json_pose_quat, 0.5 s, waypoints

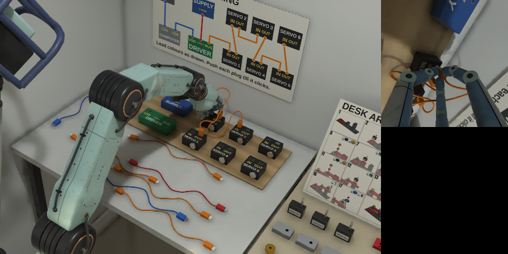R 680 7 75, 65 1 -76, 76 -1 65, 15, tips 0 -22 146, 12 -5 143, -11 -4 142. Base. Camera -564 -673 1152, 66 40 -64, 56 -83 5
{"arm": {"position": [0.680, 0.007, 0.075], "rotation": [0.238, 0.667, 0.661, 0.250], "gripper": 0.015, "thumb": [0.000, -0.022, 0.146], "index": [0.012, -0.005, 0.143], "middle": [-0.011, -0.004, 0.142]}, "base": [0.000, 0.000, 0.000]}

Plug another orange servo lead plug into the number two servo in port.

{"arm": {"position": [0.680, 0.006, 0.071], "rotation": [0.240, 0.668, 0.659, 0.249], "gripper": 0.025, "index": [-0.018, -0.009, 0.123], "middle": [0.018, -0.009, 0.123]}}
